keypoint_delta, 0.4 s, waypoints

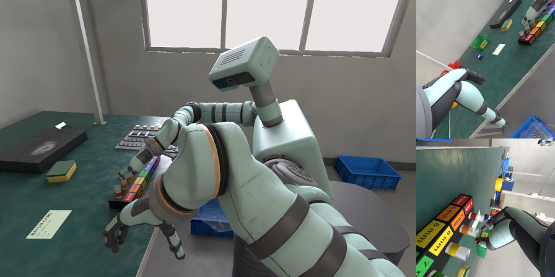R -256 414 578, -75 64 15, -25 -6 -97, 9, tips 13 24 105, 13 54 106, 5 37 60. L -87 301 235, 0 100 0, 98 0 -20, 81, tips 13 10 103, 18 -89 104, 3 -90 105. Base. Camera 494, 1 44 90, 100 -1 0

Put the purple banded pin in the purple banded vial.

R500490501500501496502502505t500500500i500500500m500500501 L500500500 B500500500
